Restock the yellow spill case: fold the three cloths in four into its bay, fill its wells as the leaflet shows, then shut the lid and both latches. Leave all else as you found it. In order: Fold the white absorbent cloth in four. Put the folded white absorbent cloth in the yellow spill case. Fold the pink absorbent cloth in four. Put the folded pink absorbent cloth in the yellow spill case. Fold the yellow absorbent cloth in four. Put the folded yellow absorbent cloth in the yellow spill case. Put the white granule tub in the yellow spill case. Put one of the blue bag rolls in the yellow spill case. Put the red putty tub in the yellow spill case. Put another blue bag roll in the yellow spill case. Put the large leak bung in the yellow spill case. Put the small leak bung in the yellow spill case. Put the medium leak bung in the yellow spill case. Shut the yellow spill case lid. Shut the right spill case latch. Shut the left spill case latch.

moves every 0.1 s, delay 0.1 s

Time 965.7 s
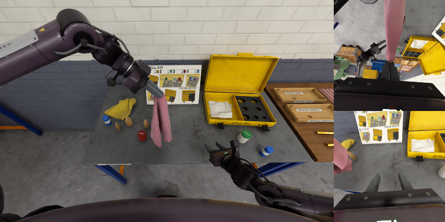C552 R554646314481560578598506519050e629564238 L494579331569571488510507599003e392537285 E500552

hold
hold
hold
hold
hold
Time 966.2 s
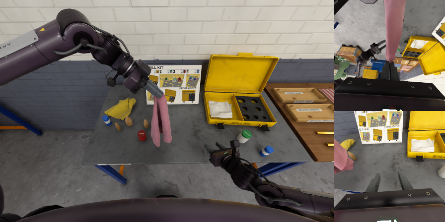C552 R554646314481560578598506519050e629564238 L494579331569571488510507599003e392537285 E500552

hold
hold
hold
hold
hold
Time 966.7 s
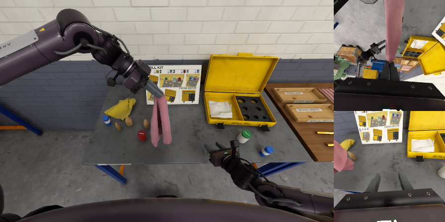C552 R554646314481560578598506519050e629564238 L494579331569571488510507599003e392537285 E500552

hold
hold
hold
hold
hold
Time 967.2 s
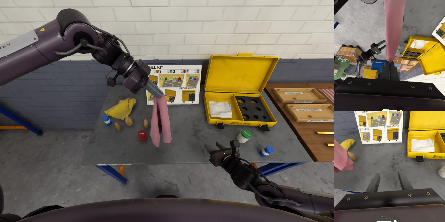C552 R554646314481560578598506519050e629564238 L494579331569571488510507599003e392537285 E500552

hold
hold
hold
hold
hold
R496499503501493501500 L500500496501505501500
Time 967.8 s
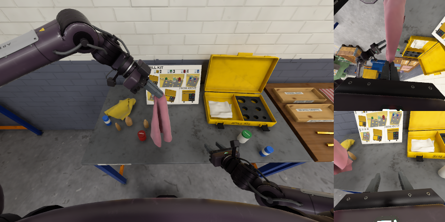C552 R554646314481560578598506519050e629564238 L494579331569571488510507599003e392537285 E500552

R493498506502486502500 L501500494502511502500
R493498506503484503500 L503499494502513502500
R493498505502484503500 L503499493502513502500
R493497505502484503500 L502500492502512502500
R492498505502484503500 L501499493502512502500
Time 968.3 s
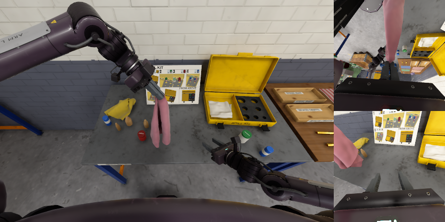C552 R550646318457555572588510546050e629558237 L496579328562574476532504595003e398532290 E500552

R492498505502483503500 L500499492501513502500
R493497505502483503500 L501499493502513501500
R493497504503484502500 L501500494502512502500
R492497504503484502500 L501499493502512502500e519482506
R493498504502484503500 L501499493502513502500e520478504
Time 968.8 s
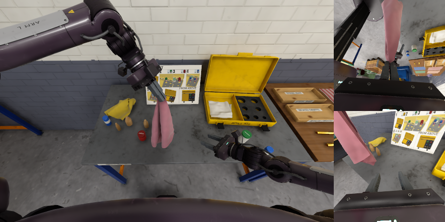C552 R547645321434549557569511571050e629558239 L497579325552577464554503584003e407525293 E500552

R493498504502484503500 L500499493502513502500e521478503
R493497504502484503500 L500500493501512502500e522481503
R493497504502484503500 L500500494501512502500e523483503
R493498504502484502500 L500500494502513502500e524481501
R493497504503484502500 L500499493502513501500e524479499
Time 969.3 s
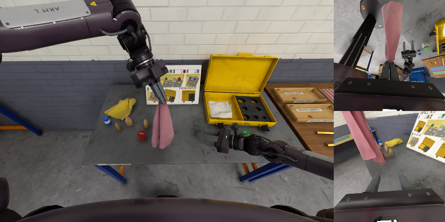C552 R543644323417543535543511589050e627563245 L498579322540580455572503569003e418514294 E500552

R494497503503484503500 L500499493502513502500
R494498503502484503500 L500499493502512502500
R494498503502484502500 L500499494502512502500
R494497503502484502500 L500500494501513502500
R494498503502484503500 L500500494501513501500
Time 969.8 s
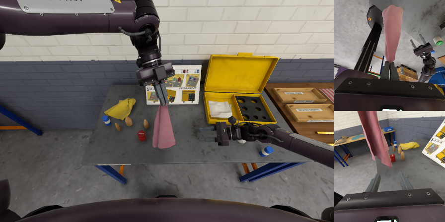C552 R541643326408537510514508599050e623568256 L498579320525583450587504549003e431505293 E500552

R494498503502484503500 L500500494502512501500
R494498503502484502500 L499499494502512502500
R495497503502484502500 L499499494502513502500
R496497503503484503500 L500500493502513502500
R496498503503484503500 L500500493502512502500
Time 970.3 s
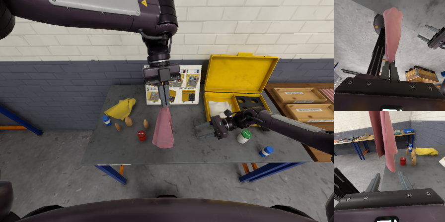C552 R538642328407531482483503598050e612569274 L499579317510585448596505527003e444498289 E500552

R495498503502484502500 L500499494502512502500
R495497503502485502500 L499499495501512502500
R497498501502490501500 L499500496501507501500
hold
R499499497
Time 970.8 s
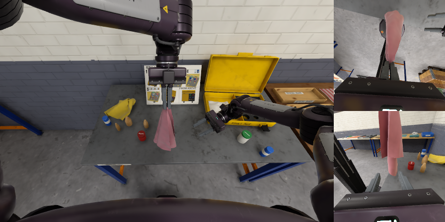C552 R537642330411530464462499593050e600565288 L499579316500586450599507512003e452495285 E500552

hold
hold
hold
hold
R498499498
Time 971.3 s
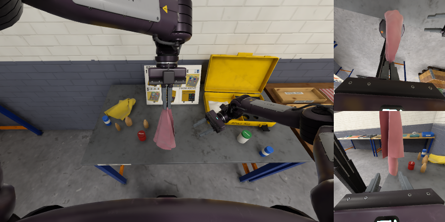C552 R537642330411530464462500593050e600565288 L499579316500586450599507512003e452495285 E500552

R498499498
hold
hold
hold
hold
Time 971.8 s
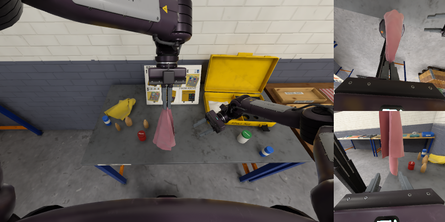C552 R537642330411530464462500593050e600565288 L499579316500586450599507512003e452495285 E500552

hold
hold
hold
hold
hold
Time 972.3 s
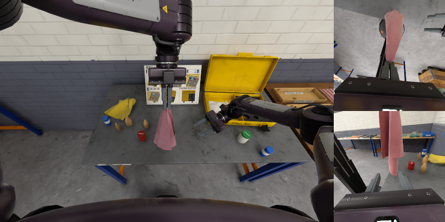C552 R537642330411530464462500593050e600565288 L499579316500586450599507512003e452495285 E500552

hold
hold
hold
hold
hold
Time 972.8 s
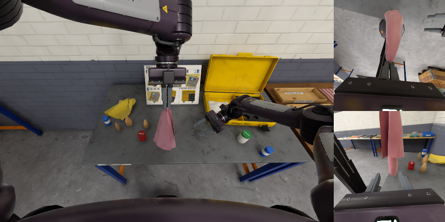C552 R537642330411530464462500593050e600565288 L499579316500586450599507512003e452495285 E500552

hold
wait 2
R493500490499503501497
R488500483499505502500
R487500481500506503500
R487499481500505503500
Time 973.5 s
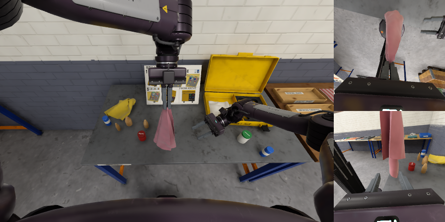C552 R533642324409527469468499595048e607568281 L499579316500586450599507512003e452495285 E500552

R487500482499505503494
R487500485499506503492e511508482
R488500486499506503500
R488500486500506503500
R488501486500506502500
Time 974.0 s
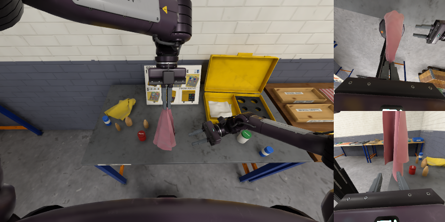C552 R527643316405521479478499598039e614573270 L499580316500586450599507512003e452495286 E500552

R489500488499506502495
R489499489499505503500
R489500490500505503500
R489500492500506503500
R489501493499506503497
